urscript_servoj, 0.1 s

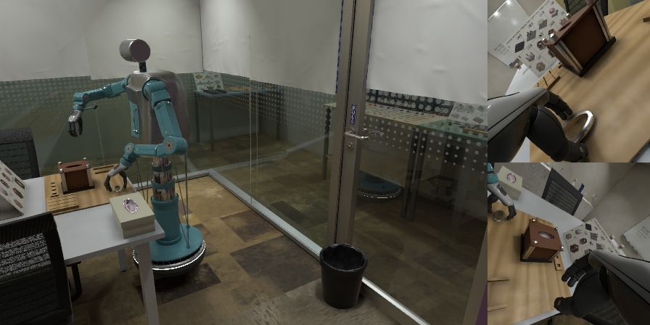R joints 49 71 -54 123 73 -54 2, 418 -249 992, 0 0 -100, 70 71 0, 30, tips 15 25 124, 24 69 126, 7 70 125. L joints -3 43 -50 122 -13 -63 62, 294 177 776, 0 -1 -100, -100 9 0, 57, tips 15 -11 124, 21 -83 125, 4 -83 125. Torso joints 367. Base. Camera 530 2005 1517, -45 -82 -34, -87 49 -2
servoj([0.8608, 1.2409, -0.9473, 2.1402, 1.2767, -0.9358, 0.0379]) # right
rq_move(175) # right
set_thumb([0.015, 0.025, 0.124]) # right
set_index([0.024, 0.069, 0.126]) # right
set_middle([0.007, 0.070, 0.125]) # right
servoj([-0.0464, 0.7435, -0.8736, 2.1377, -0.2190, -1.0969, 1.0860]) # left
rq_move(103) # left
set_thumb([0.015, -0.011, 0.124]) # left
set_index([0.021, -0.083, 0.125]) # left
set_middle([0.004, -0.083, 0.125]) # left
set_torso([0.367])
set_base([0.000, 0.000, 0.0000])

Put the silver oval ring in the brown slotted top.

set_thumb([0.015, 0.024, 0.124]) # right
rq_move(130) # left
set_thumb([0.015, -0.017, 0.124]) # left
set_index([0.021, -0.078, 0.125]) # left
set_middle([0.004, -0.079, 0.125]) # left
